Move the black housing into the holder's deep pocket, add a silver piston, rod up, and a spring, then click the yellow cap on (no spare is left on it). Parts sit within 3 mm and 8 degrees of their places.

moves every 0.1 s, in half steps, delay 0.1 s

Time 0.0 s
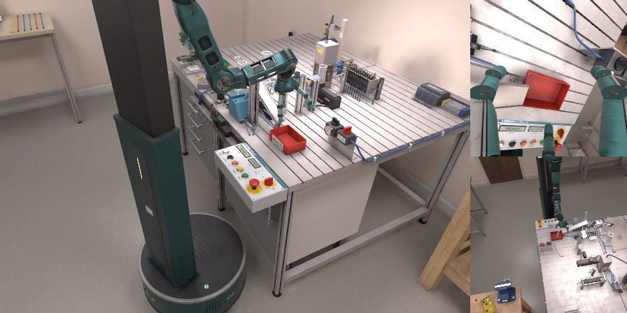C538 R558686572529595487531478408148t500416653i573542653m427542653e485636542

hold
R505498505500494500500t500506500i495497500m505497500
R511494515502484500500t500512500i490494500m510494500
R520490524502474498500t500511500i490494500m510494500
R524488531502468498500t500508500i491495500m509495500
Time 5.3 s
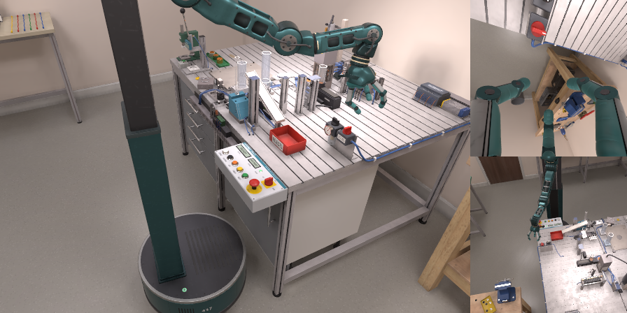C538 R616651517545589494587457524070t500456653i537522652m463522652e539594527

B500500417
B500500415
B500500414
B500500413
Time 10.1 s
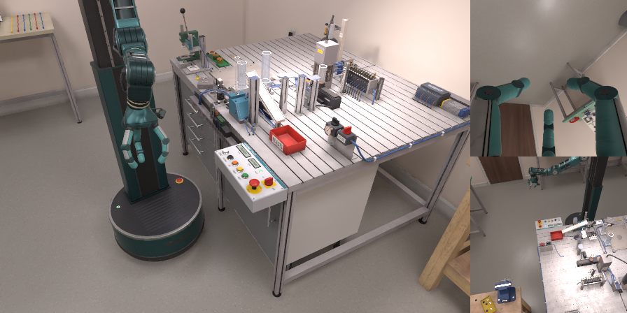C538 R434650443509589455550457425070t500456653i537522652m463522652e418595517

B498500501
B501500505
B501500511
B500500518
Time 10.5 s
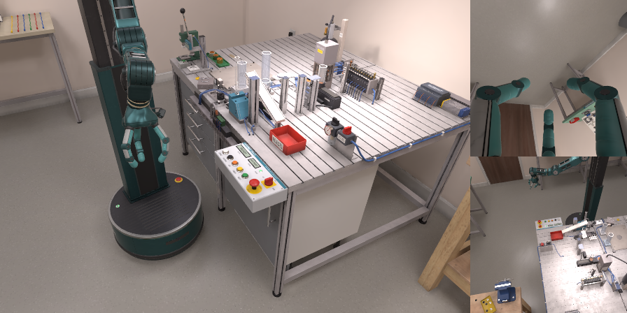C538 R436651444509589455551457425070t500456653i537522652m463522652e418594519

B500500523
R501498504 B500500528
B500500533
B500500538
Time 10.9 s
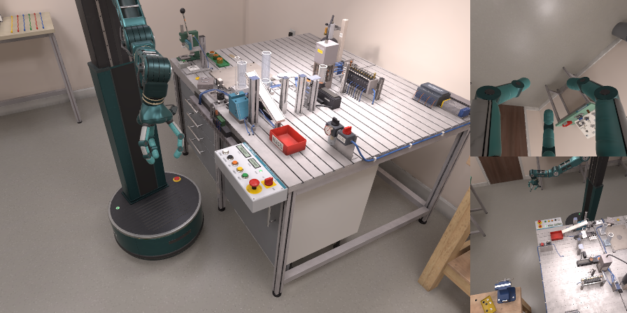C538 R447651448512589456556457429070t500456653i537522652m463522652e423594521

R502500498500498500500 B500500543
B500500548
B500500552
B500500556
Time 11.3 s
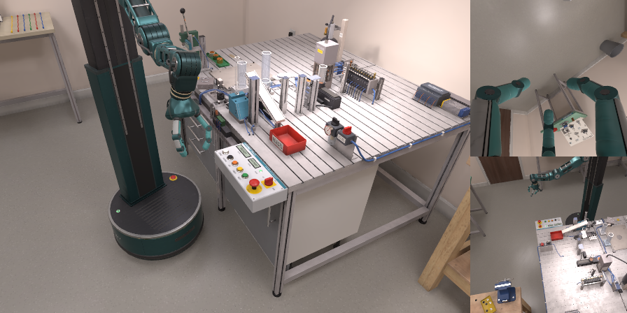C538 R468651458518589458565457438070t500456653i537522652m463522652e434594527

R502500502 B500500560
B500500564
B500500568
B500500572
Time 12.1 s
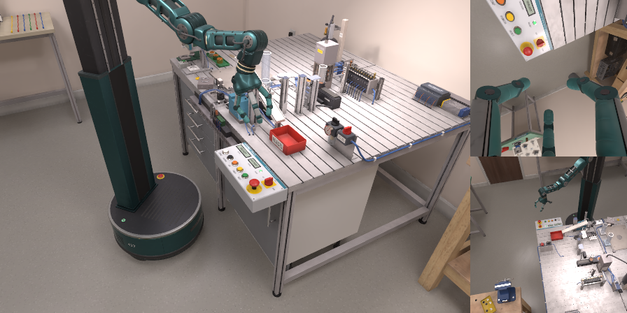C538 R520651505533589469585457469070t500456653i537522652m463522652e461595554

B500500585
B500500586
R500500502 B500500586
B500500587
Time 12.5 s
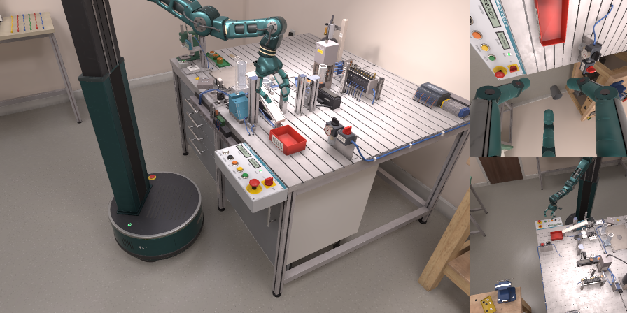C538 R541651542540589478590457491070t500456653i537522652m463522652e471595575

B500500588
B500500589
B500500588
B500500588
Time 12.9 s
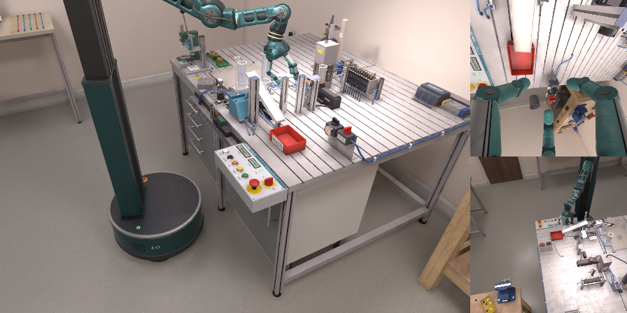C538 R552651586545589489589457514070t500456653i537522652m463522652e477595599

B500500587
B500500586
B500500584
B500500583
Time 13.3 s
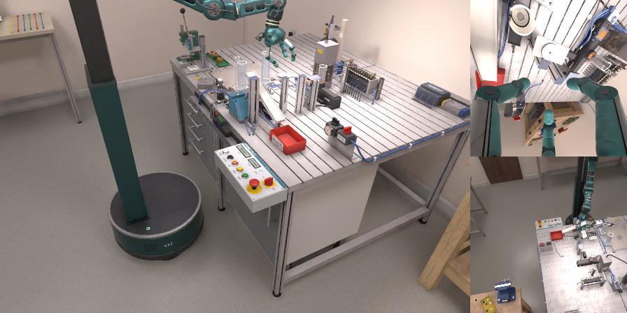C538 R552651630546589501583457537070t500456653i537522652m463522652e476595623

B500500580
B500500578
B500500575
B500500572
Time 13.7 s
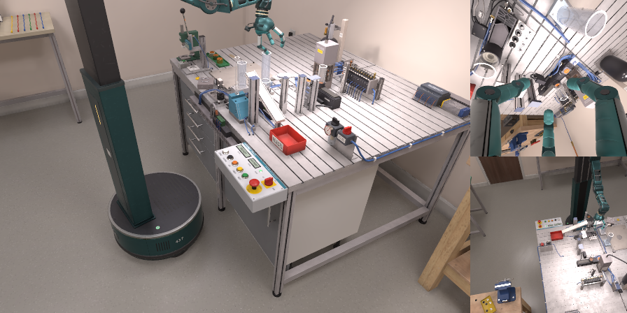C538 R542651669544589512572457555070t500456653i537522652m463522652e469595645

B500500568
B500500565
B500500561
B500500557
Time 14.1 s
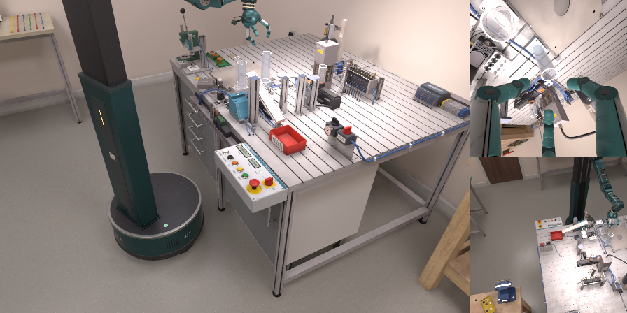C538 R527651700541589520559457568070t500456653i537522652m463522652e459595662

R500500498 B500500553
B500500548
B500500543
R502498498 B500500538
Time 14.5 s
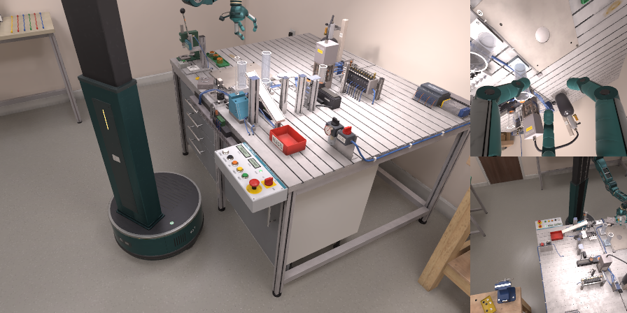C538 R511651721538589526548457576070t500456653i537522652m463522652e450595674

B500500534
B500500528
B500500523
B500500518
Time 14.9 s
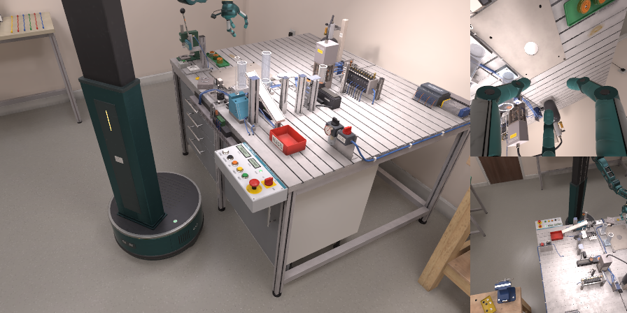C538 R500651732535589530541457581070t500456653i537522652m463522652e443595681

R502500498 B500500512
B500500506
hold
hold
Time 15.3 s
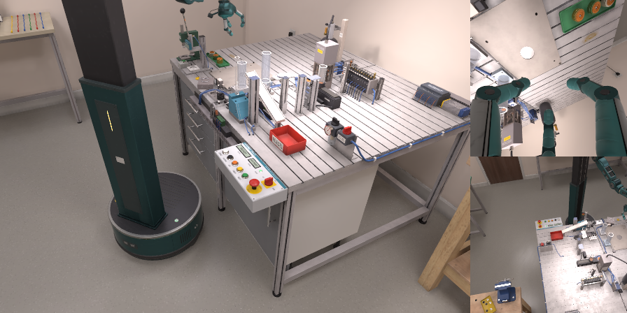C538 R496651736534589531538457582070t500456653i537522652m463522652e440594683

hold
R495508495497490495500
R490516488493480493500
R486526481492472490500
R484526476490468488500
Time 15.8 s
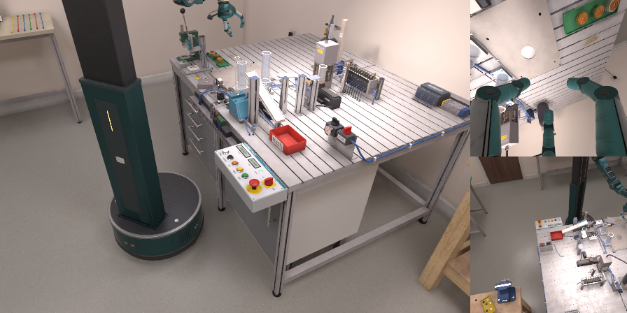C538 R495652735534589531531458585070t500456653i537522652m463522652e438598682

R483528472489466485500
R482528470487466485500
R480528465487466485500
R481526463487466485500
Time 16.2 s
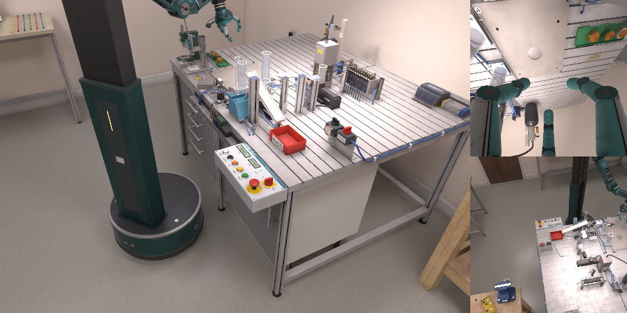C538 R492658729535588533505463593070t500456653i537522652m463522652e431610676

R480524459485466485500
R478522457484466487500
R477522452484468487500
R477522451484468487500
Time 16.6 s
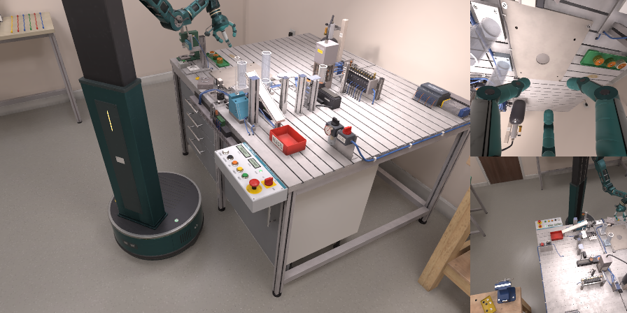C538 R487663721535588532477474594070t500456653i537522652m463522652e423622668

R476520446482468486500
R477520444482468486500
R477520442482468486500
R480518439482468488500
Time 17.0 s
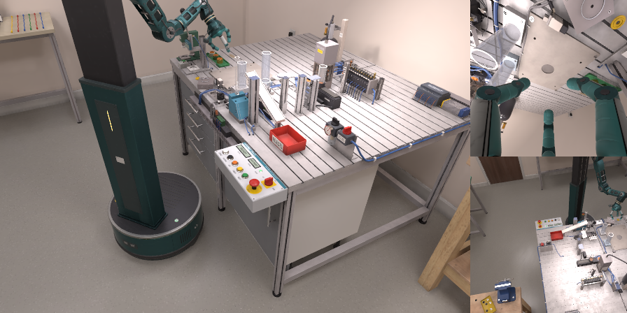C538 R482668709536588530453489588070t500456653i537522652m463522652e414631657

R480518437482468488500
R481520433482468488500
R481520431480468490500
R483520431480468490500
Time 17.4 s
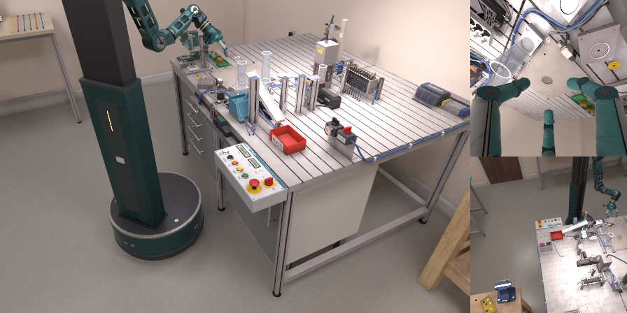C538 R478672696537589527433505574070t500456653i537522652m463522652e405637643

R486520430480468490500
R484520427480468490500
R487520424479468492500
R488520426481470492500
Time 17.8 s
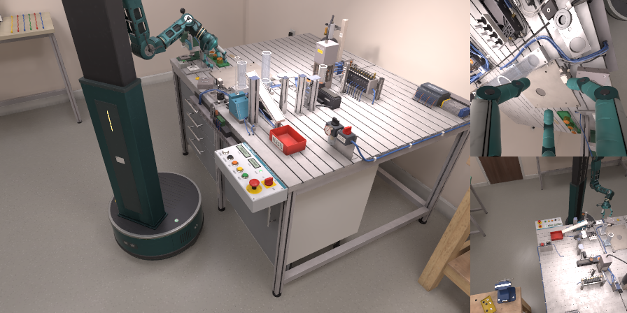C538 R475676680538590523419520554070t500456653i537522652m463522652e394640630

R490516439485476493500
R493512456489482496500
R497506475493490496500
hold
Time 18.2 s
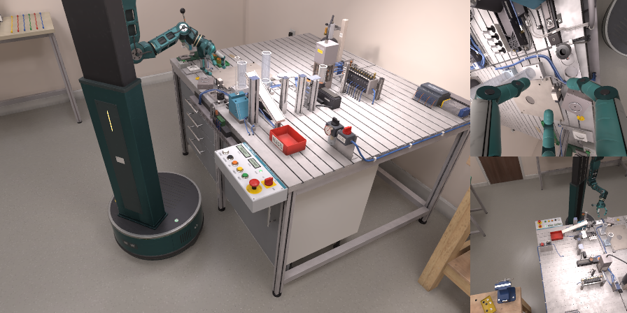C538 R473679667538591519411529535070t500456653i537522652m463522652e385640621

hold
hold
R500488500
R500472500
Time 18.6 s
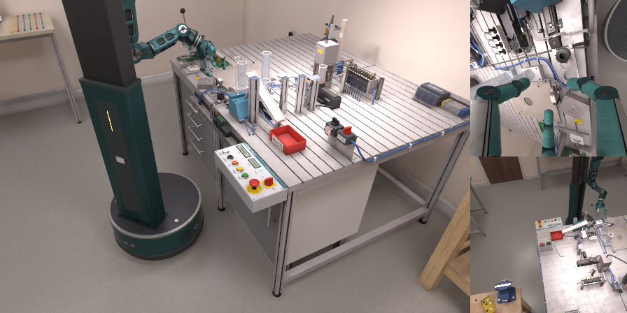C538 R473680666538591518411531534070t500456653i537522652m463522652e384640620

R500458500
R500454500
R500460502
R500472502
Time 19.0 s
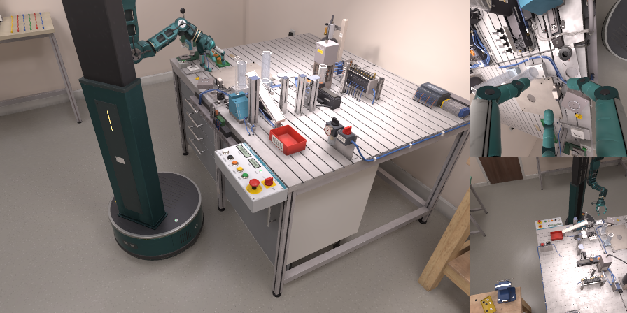C538 R473672666538591518411531534070t500456653i537522652m463522652e385640621

R502484500
hold
hold
hold
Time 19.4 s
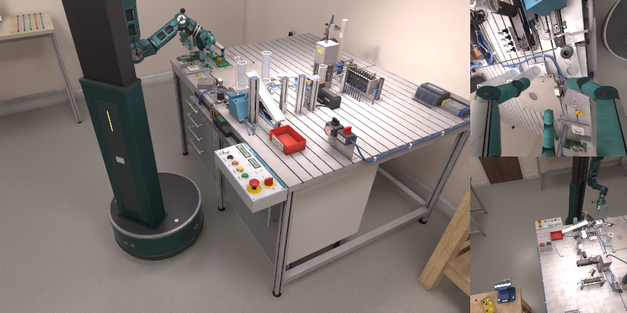C538 R473668666538591518411531534070t500456653i537522652m463522652e386640622

R500504500
R500514500e500512500
R498526500e500528500
R498540500e500540500
R500550500e500542500
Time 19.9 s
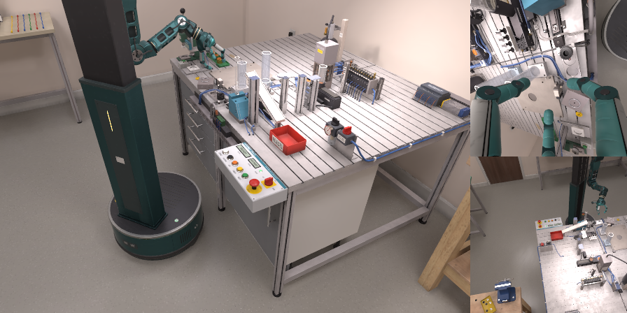C538 R473671666538591518411531534070t500456653i537522652m463522652e385643622

R500552500e498542500
R500546500e500542500
R500542500e502542500
R500540500e502542502
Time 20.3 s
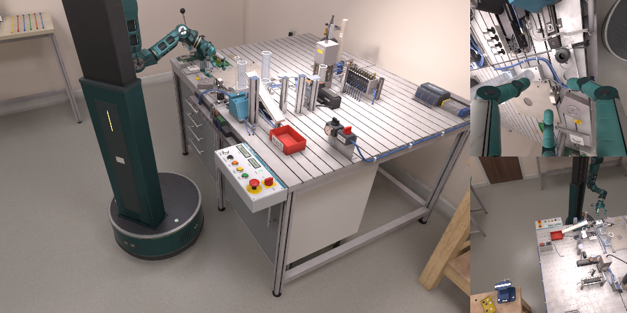C538 R473682666538591518411531534070t500456653i537522652m463522652e385652622

R500542500e500542500
R500542500e502542500
R500542500e502542500
R500540500e502542502
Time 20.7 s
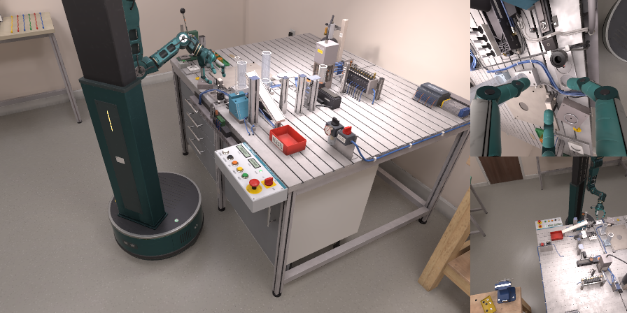C538 R473691666538591518411531534070t500456653i537522652m463522652e385661622

R500540500e502542500
R500538500e502542502
R500530500e504542503
R500518500e504530503
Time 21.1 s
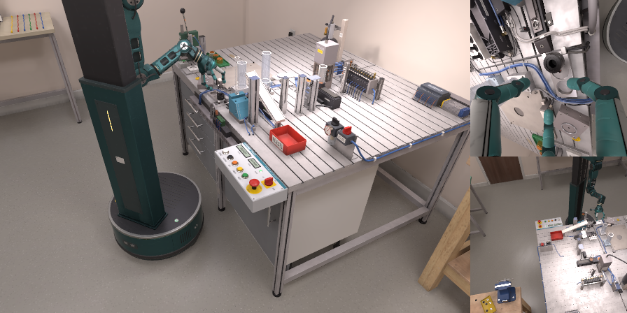C538 R473699666538591518411531534070t500456653i537522652m463522652e385670622

hold
hold
R500500500
hold
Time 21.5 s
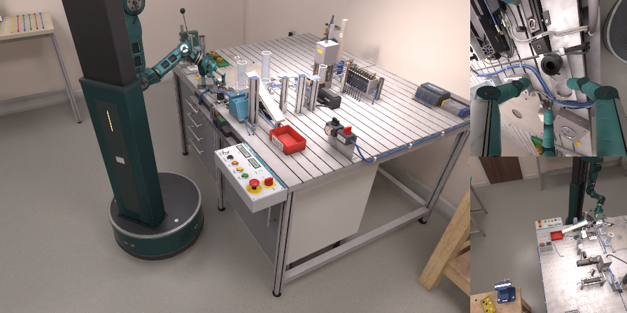C538 R473701666538591518411531534070t500456653i537522652m463522652e386674622

hold
R505502495496496507500t500505500i496498500m504498500
R508502489491494514500
R513504484485492522500t500506500i496498500m504498500
R516506483483490525500t500502500i499499500m501499500
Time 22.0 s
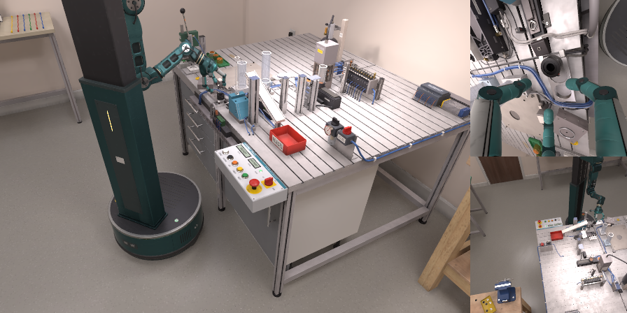C538 R473702665533593516409527531064t500460653i535520652m465520652e388674624

R518506481482488527500t500508498i490494498m510494498
R518506479484486527500t500501500i498499500m502499500
R517510479484486527500t500506499i494497499m506497499
R516514481487488526500t500498501i503502501m497502501
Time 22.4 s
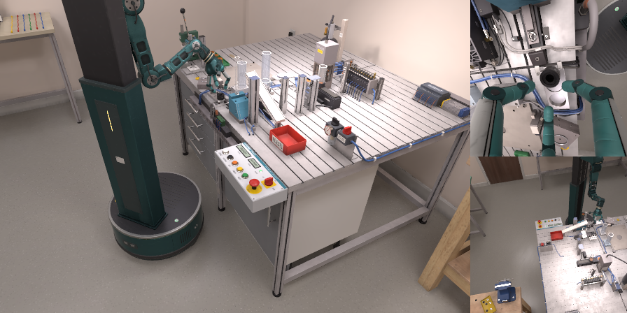C538 R476703661514599507403512520050t500466652i529517652m471517652e398674630

R511522488490492518500
R505530495
R500530498
R498522500
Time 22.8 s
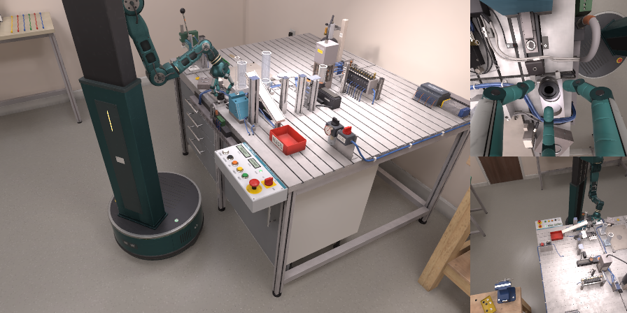C538 R479708658500600500401500513055t500464653i531518652m469518652e405672633

hold
R500502500500500500500
R500500500
hold
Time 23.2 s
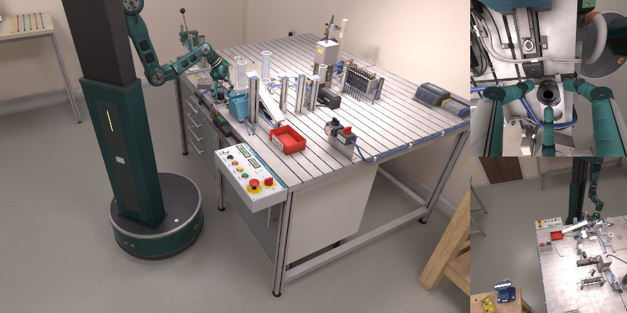C538 R478711657500600500401500514056t500464653i532518652m468518652e404673632

hold
hold
Rt500506500i496497500m504497500
hold
Rt500506500i496497500m504497500
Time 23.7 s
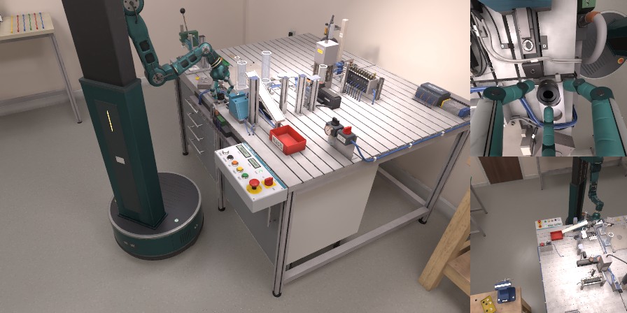C538 R478711657500600500401500514054t500466653i531518653m469518653e404673632

Rt500506500i496497500m504497500
Rt500506500i496497500m504497500
Rt500506500i496497500m504497500
Rt500506500i496497500m504497500
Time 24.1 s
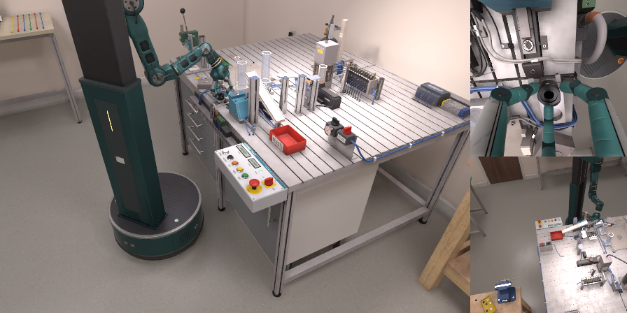C538 R478711657500600500401500514039t500474653i525515653m475515653e404673632

Rt500501500i499500500m501500500
Rt500506497i493496497m507496497
Rt500511495i487492494m513492494
Rt500514494i483490492m517490492
hold
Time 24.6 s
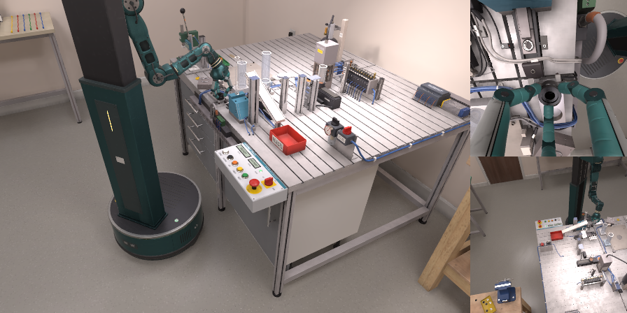C538 R478711657500600500401500514034t500477652i523513652m477513652e404673632

R499494504
R494486509
R485482525
R472484549
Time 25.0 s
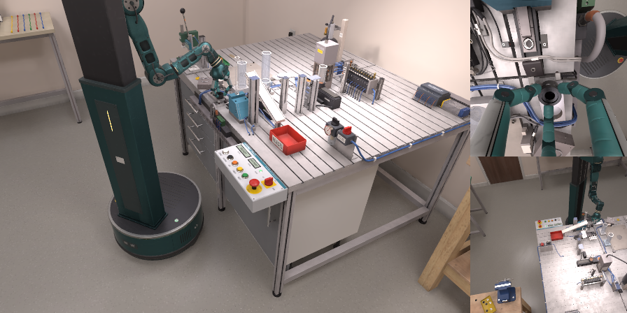C538 R478709658500600500401500514033t500478652i523513652m477513652e404673633

R465490560
R467500554
R473506542
R484510527
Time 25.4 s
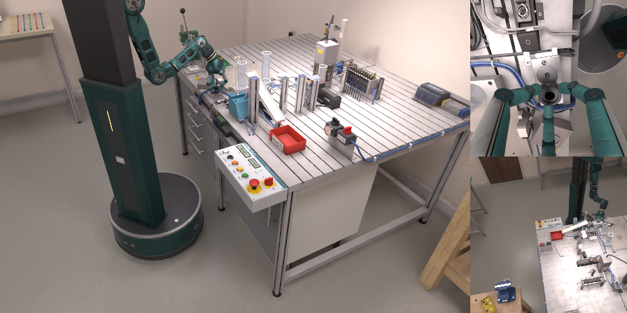C538 R471707669500600500401500514033t500478652i523513652m477513652e404672635

R491508514
R497504505
hold
R500500500
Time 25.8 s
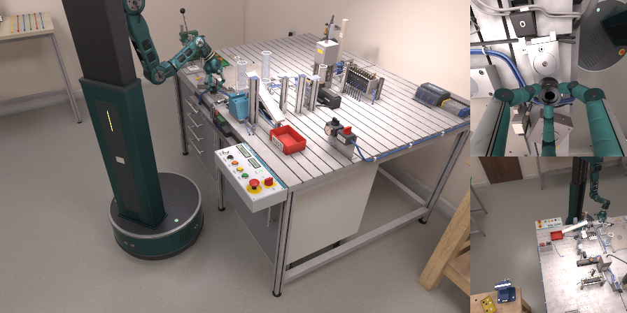C538 R469709673500600500401500514033t500478652i523513652m477513652e403672636

hold
R502502500
R504508499
R504512499
R502514500
R500514500
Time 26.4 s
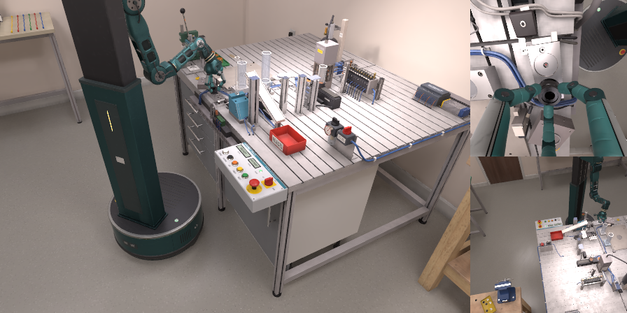C538 R470710673500600500401500514033t500478652i523513652m477513652e403672636

R498514500
R500512500
R500510500
R500506500
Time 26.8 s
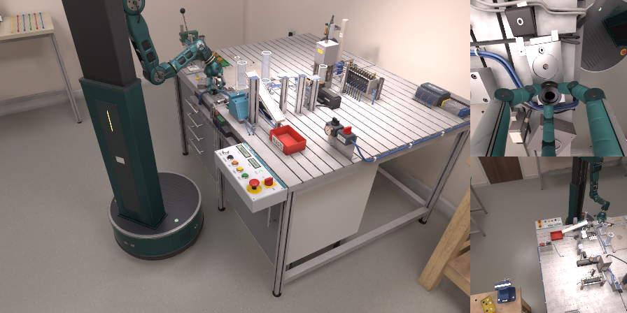C538 R469713673500600500401500514033t500478652i523513652m477513652e402673635

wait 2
Rt500506498i492495497m508495497
Rt500500501i499500500m501500500
Rt500499500i501500500m499500500
R500504500t500498500i501501500m499501500
Rt500498500i501501500m499501500
Rt500497500i502501500m498501500
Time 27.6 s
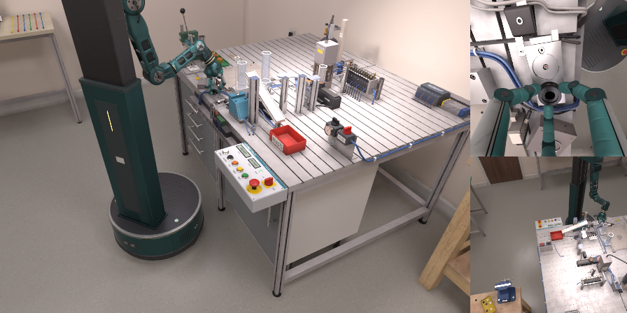C538 R469714673500600500401500514037t500476653i524514652m476514652e402673635

Rt500488500i508505500m492505500
Rt500486500i510506500m490506500
Rt500487500i510506500m490506500
Ri508504500m496502500
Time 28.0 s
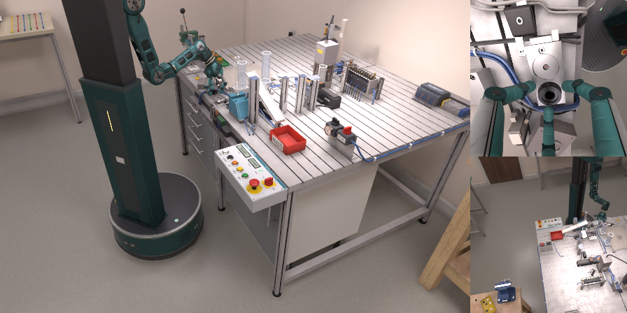C538 R470714673500600500401500514055t500464652i530517652m468518652e402673635

R500492500t500501500i502501500m502499500
R500476500t500504500i497498500m504498500
R500466500i495497500
R500464500t500502500
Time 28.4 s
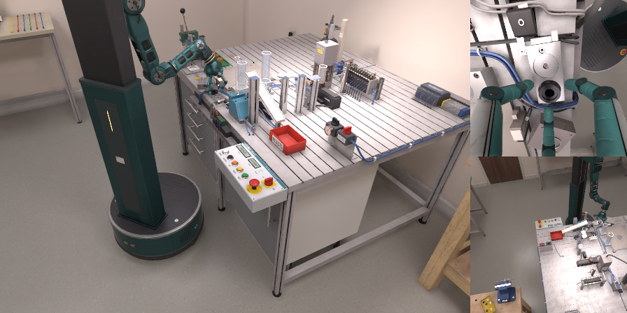C538 R469711673500600500401500514058t500463652i533519652m468518652e403673636

R500472500
hold
hold
hold
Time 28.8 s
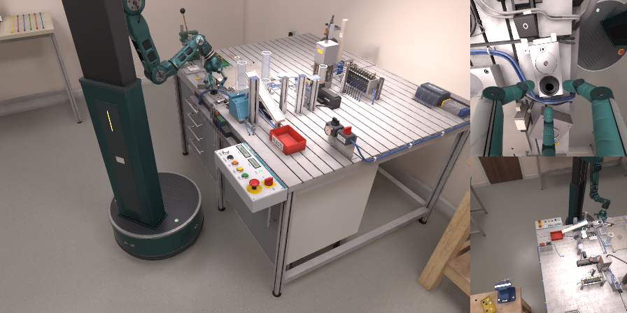C538 R469707673500600500401500514054t500465652i531518652m469518652e404672637

R500484498503500495500t500505500i496498500m504498500
R503466495507500487500t500511500i491495500m509495500
R511446488511498478500t500512500i491495500m510494500
R518432483514496470500t500512500i491495500m510494500
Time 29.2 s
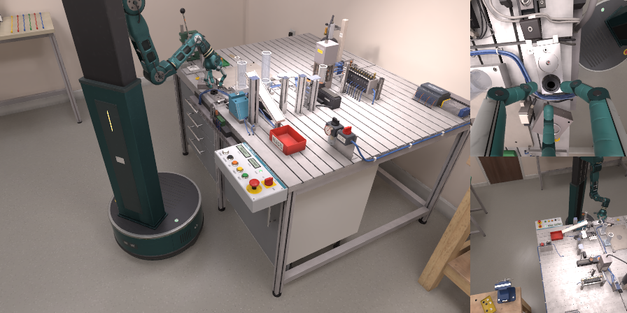C538 R470702672506600503401506514041t500472652i525515652m475515652e403673636

R533428480513494468500t500510500i490495500m510494500
R548434477511492467500t500505500m504498500
R566444475507492467500t500503500i496498500m504498500
R581454473502490468500t500502499i499499499m502499499
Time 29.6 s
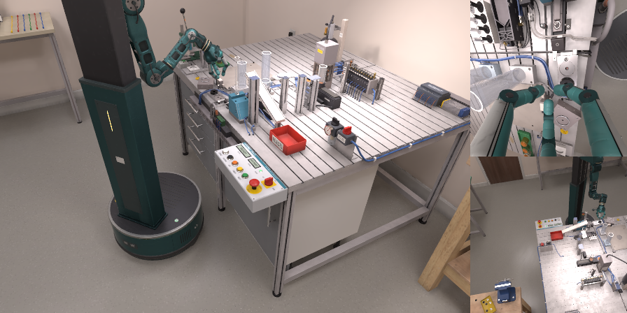C538 R479687668529595513405528510019t500483652i515509652m484509652e400673632

R592462480499490475500t500506498i494497497m508496497
R598468487497490485500t500501500i499499500m501499500
R603474496497494495500t500504498i494497497m506497497
R607480505495496505500t500497501i502501502m498501502
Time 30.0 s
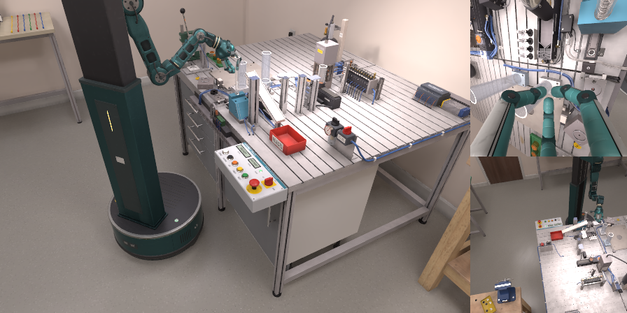C538 R499679664542590515409542503011t500487651i512507651m488507651e407672633

R607486514491498514500i502501502
R606494519489498522500
R600506520490500529500
R590520520489500533500
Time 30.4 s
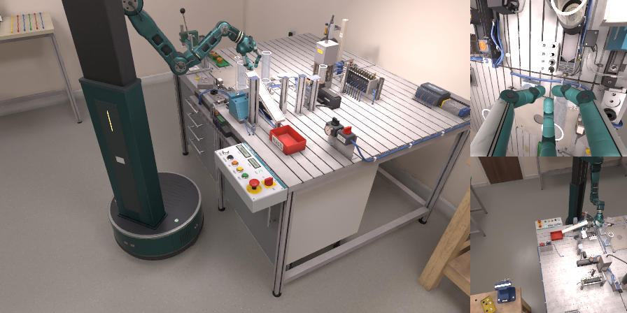C538 R522677667530595510405530499014t500484652i513508652m487508653e431662641

R568540516489500534500
R547552511489500533500
R524550505491500525500
R509538504494500517500
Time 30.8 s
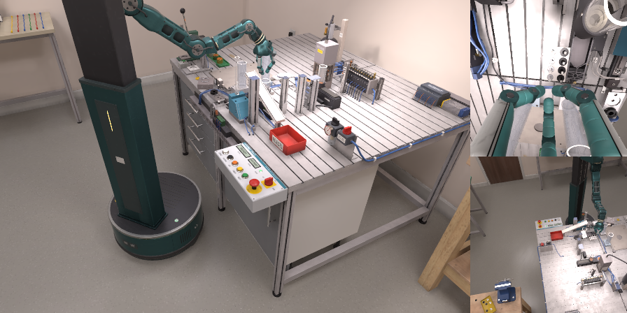C538 R535686670505600502400505498014t500484652i513508652m487508653e451644647

R500522502
R498508502500502502500
hold
hold
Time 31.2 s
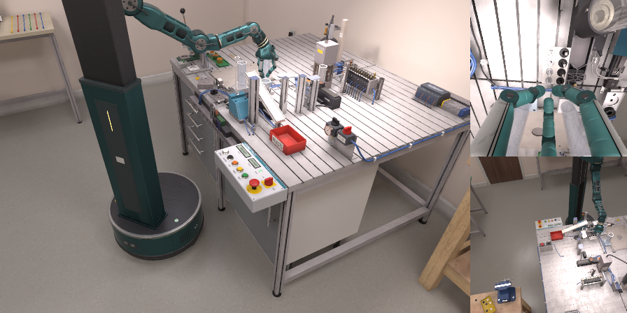C538 R535690670500600500400500498014t500484652i513508652m487508653e455639648

R500500500
hold
R500508500
R500522500
R498534500
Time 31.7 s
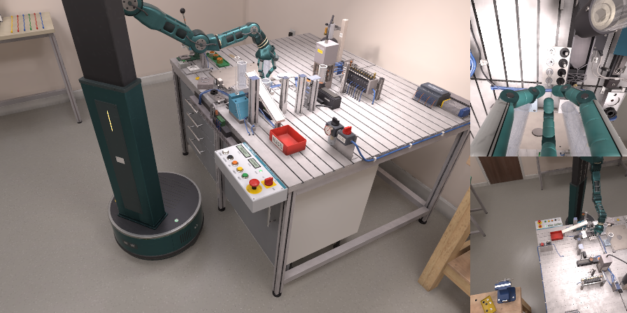C538 R535691670500600500400500499014t500484652i513508652m487508653e455639648

R498540500
R500538500
R500530500
R500518500
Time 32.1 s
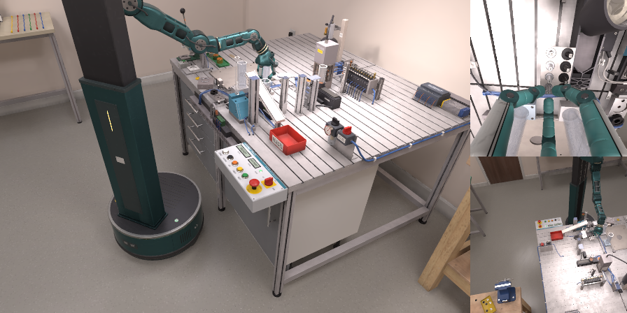C538 R535699670499600500400499498014t500484652i513508652m487508653e455639648

hold
hold
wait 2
Rt500502500i498499500m503498500
Rt500504500i496497500m505497500
